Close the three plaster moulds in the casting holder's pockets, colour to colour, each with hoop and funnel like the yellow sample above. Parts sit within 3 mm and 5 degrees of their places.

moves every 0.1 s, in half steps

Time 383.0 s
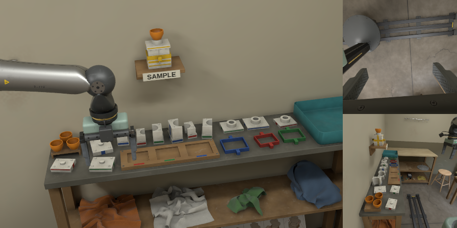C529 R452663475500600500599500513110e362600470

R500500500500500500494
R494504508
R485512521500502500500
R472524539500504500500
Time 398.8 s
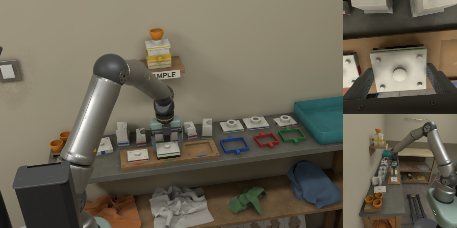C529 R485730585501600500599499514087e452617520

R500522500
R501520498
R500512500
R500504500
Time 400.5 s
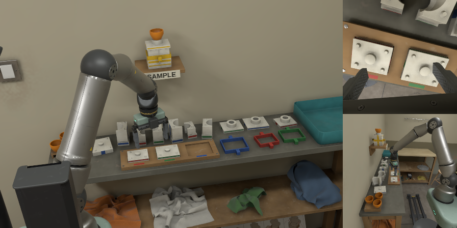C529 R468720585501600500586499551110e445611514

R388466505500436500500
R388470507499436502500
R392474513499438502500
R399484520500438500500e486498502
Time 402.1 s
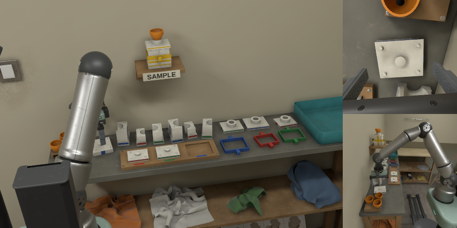C529 R418724605500600500469500595110e439618530

R498514499
R496530499498502499500
R494538501498504499500
R497540500
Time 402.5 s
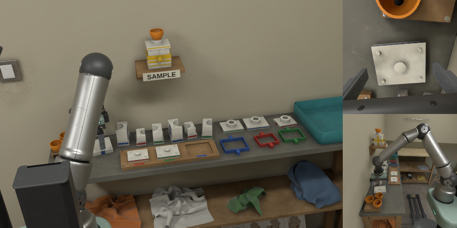C529 R417730605500600500471500596110e439620533

R498536499
R500528500
R500514500
hold
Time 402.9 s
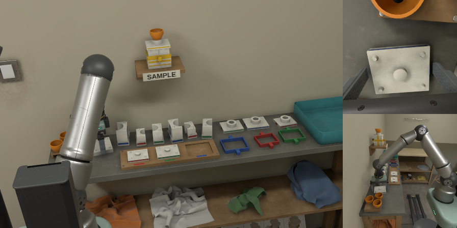C529 R417735605500600500471500596110e439623536

hold
R500498500500500500476
hold
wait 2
R500498500
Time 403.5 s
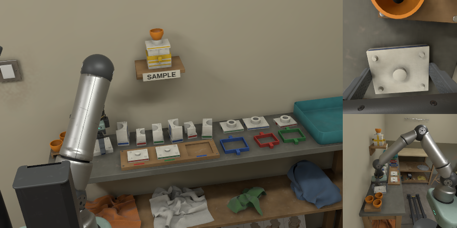C529 R417735605500600500471500596095e439622536

R504486495500502500500
R505470486500506500500
R513464462500518500500
R525464439500528500500
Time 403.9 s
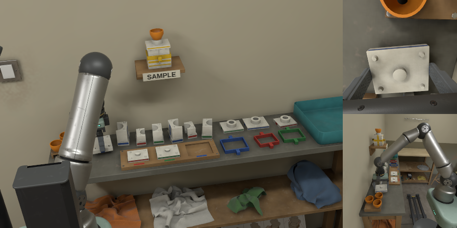C529 R418730601500600500477500597096e439618530

R544460423500540500500
R562460422500550500500
R583472444499556502500
R602484468499560502500
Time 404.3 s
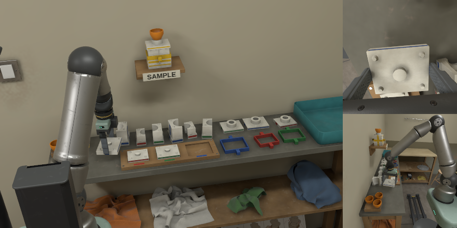C529 R429723587500600501508499600096e437608514

R615492488497560500500
R618494495498560499500
R619498500500560500500
R617496499501560498500e538514503
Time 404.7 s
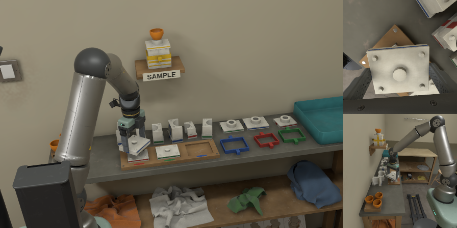C529 R457721584499600500557501582096e443609512

R618496497501560498500
R618498497500558500500
R617498499500558500500
R618498502500558500500
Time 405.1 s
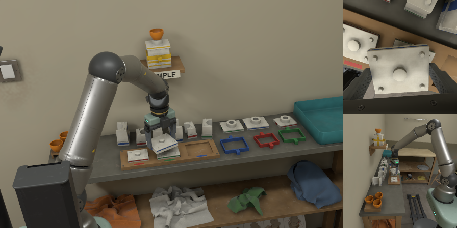C529 R484721584499600500587501549096e451614514

R616506508500552500500
R614516514500542497500
R597524519500530497500
R576528521500518500500
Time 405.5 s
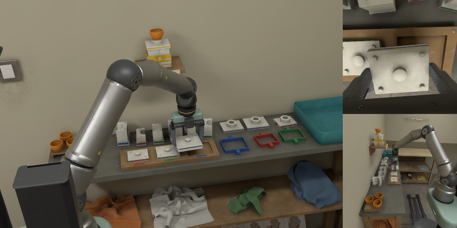C529 R508724586499600500598501517096e462623521

R553526519
R534518515501502498500
R516508509
hold
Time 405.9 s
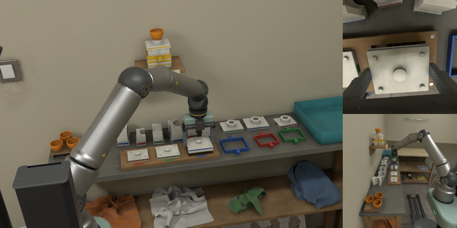C529 R516728589499600500599501514096e467630525

hold
hold
R497510500
R497520500
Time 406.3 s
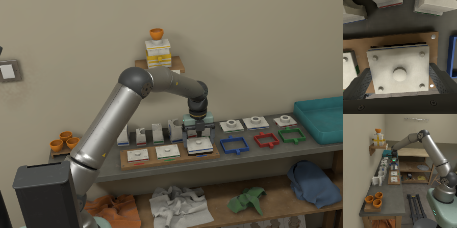C529 R516730589500600500599500514096e468630525

R500524500
R500520500
R500512500
hold
hold
R500500500
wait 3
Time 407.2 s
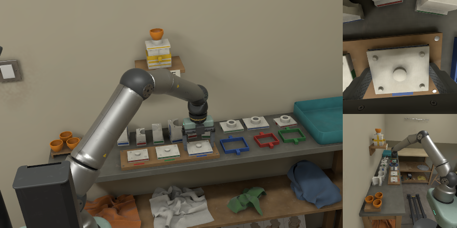C529 R516733590500600500599500514096e468631526

R500500500500500500514
hold
hold
hold
R500492500
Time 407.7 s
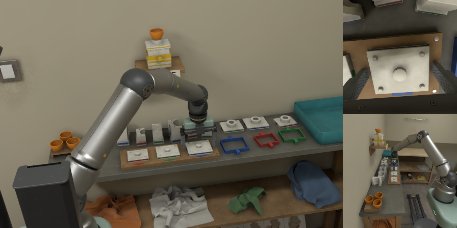C529 R516733590500600500599500514110e468631526

R500476500
R500460500
R500458500
R500466500
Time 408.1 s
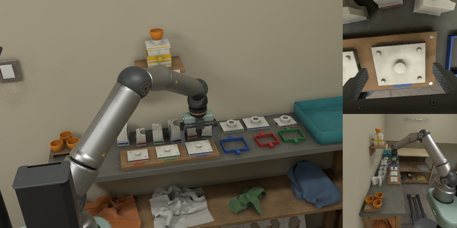C529 R516726589500600500599500514110e467629524

R500482500
hold
hold
R499496519507498500460
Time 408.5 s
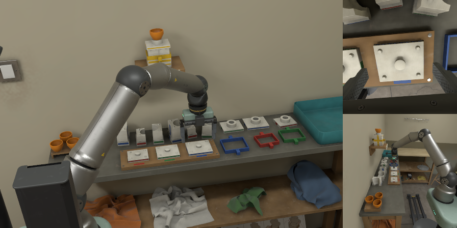C529 R516724589500600500599500514110e466628524

R494490542518496503460
R489486566528494506460
R487482585535494506460
R486478591538494506468
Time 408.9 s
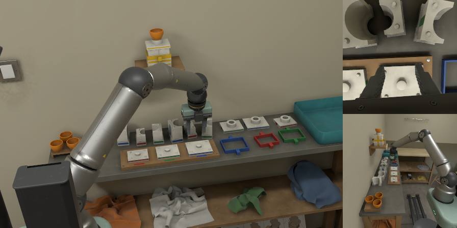C529 R514721603496598519598501518036e468629523

R485480585535492506500
R490484565526494504500
R494490542518496503500
R497494520510498503500
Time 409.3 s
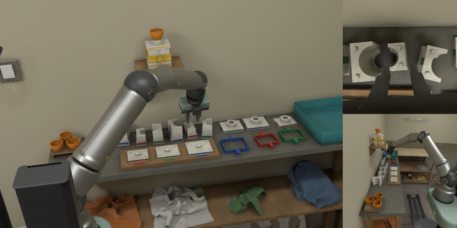C529 R511717618491592538597500522033e472632523

R500498507504500501500
R499500502
hold
R500504500
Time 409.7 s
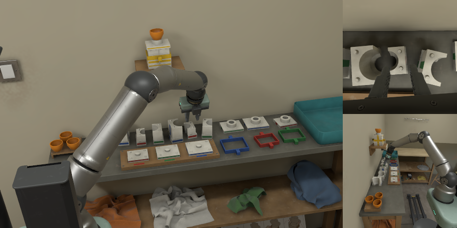C529 R511717619491591540597500522033e472632523

R500518507
R498534516
R497542520
R496544519
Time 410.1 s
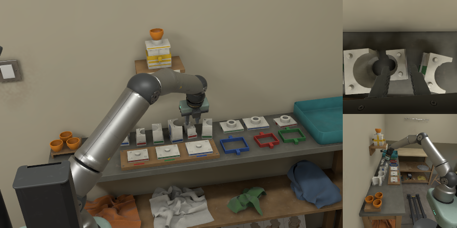C529 R511723621491591539597500522033e473636526

R495538516
R497532515
R499518509
hold
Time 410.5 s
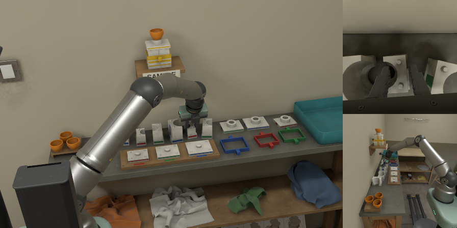C529 R510730625491591539597500522033e474640529

hold
hold
hold
R501500498502500501477
hold
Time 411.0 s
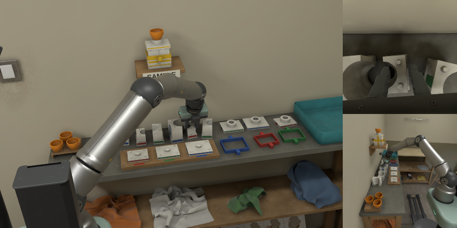C529 R510730624491591540597500522021e475640529

R500500500
hold
R501492496
R503478482500502500500
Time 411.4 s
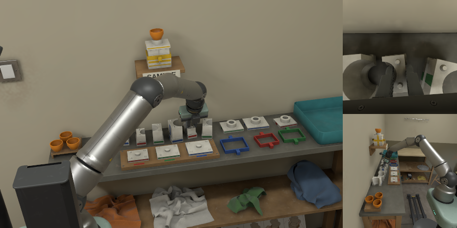C529 R510729623491591540597500522019e475640528

R507462460
R510454435500504500500
R511450414500506500500
R503448401499506502500
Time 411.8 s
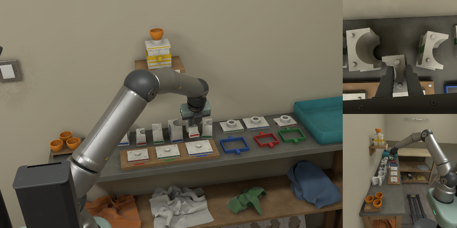C529 R512719608493591541598500518019e472629518

R479458400499506502500
R443474411
R412490431498502499500
R393504449497504500500
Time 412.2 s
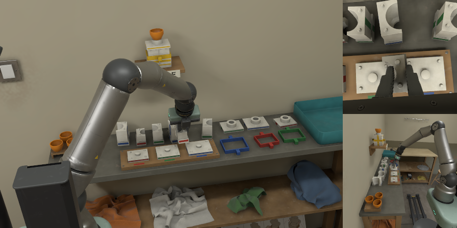C529 R498714590494591541599499515019e461614503

R385512461
R382514465
R387514475500500500500
R397512484
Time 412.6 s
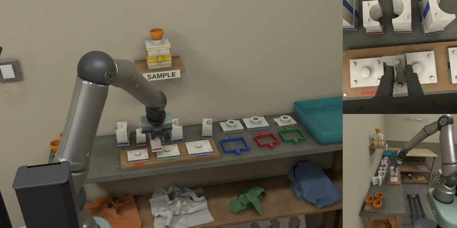C529 R473717584495591540599499514019e447606498

R420510491
R445506494
R470502498
R487500501
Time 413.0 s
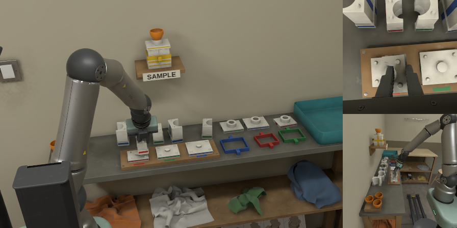C529 R463718583494591540599500514019e441604497

hold
hold
R503510500500502503500
R503522500
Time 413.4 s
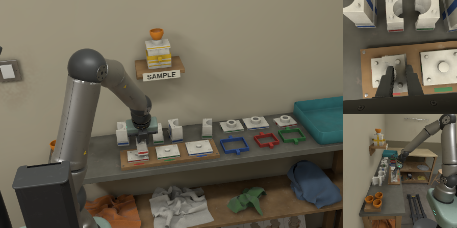C529 R463720583494591540599501513019e441604497

R501526498500502500500
R498522499
R500512500
hold
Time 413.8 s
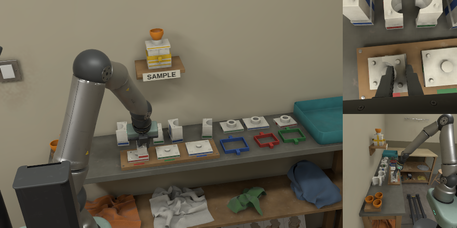C529 R463724583494591541599501513019e444605499

hold
R500500500
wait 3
R500500500500500500514
hold
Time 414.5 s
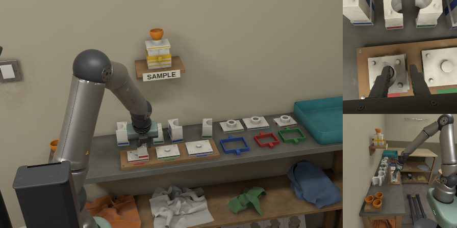C529 R463724583494591541599500513033e444605499

hold
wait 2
R501488496
R503474490
R501464488
